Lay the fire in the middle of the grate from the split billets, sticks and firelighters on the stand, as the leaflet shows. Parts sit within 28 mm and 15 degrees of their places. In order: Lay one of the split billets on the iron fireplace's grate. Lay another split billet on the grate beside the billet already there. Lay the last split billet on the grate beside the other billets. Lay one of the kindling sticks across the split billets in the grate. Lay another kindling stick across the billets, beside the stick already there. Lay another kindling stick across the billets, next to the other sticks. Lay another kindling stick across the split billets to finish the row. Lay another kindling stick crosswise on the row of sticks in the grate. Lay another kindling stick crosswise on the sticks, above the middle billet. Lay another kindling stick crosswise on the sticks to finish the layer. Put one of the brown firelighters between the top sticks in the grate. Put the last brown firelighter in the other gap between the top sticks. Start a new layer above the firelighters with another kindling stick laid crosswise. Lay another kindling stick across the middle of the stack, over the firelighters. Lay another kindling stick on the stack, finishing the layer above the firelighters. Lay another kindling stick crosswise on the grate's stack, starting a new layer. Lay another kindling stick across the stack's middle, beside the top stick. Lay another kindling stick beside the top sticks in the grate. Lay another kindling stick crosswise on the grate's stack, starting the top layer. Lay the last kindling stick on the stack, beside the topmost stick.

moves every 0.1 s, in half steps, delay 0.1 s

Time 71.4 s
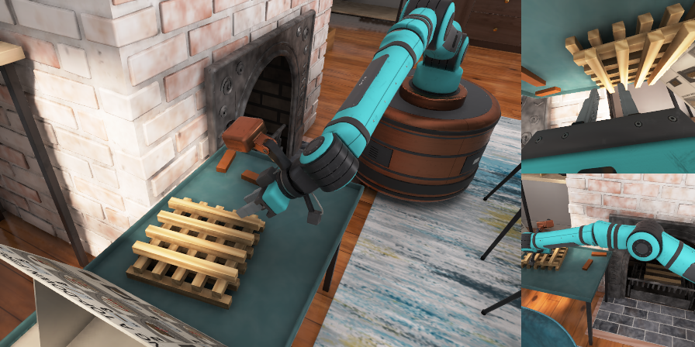C537 R499638391433571523468501405034

hold
hold
hold
hold
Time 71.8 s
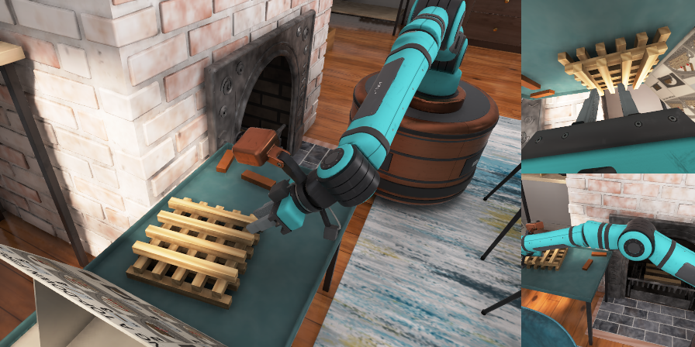C537 R502637385433571521470500405034

hold
hold
hold
hold
